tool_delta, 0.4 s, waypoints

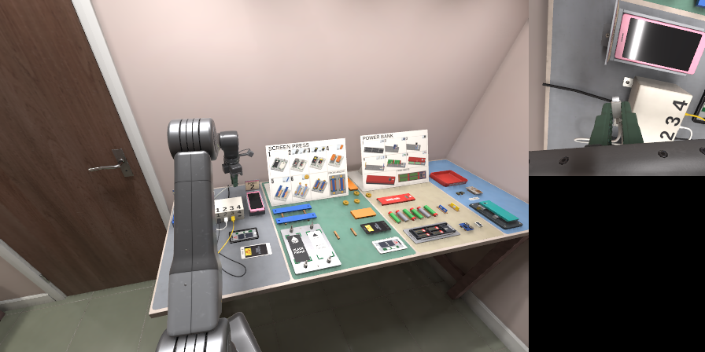R -142 591 777, 0 100 0, 48 0 -88, 11. Base. Camera 1516, 0 58 82, 100 0 0

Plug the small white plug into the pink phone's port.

R503565493500500441489 B500500500
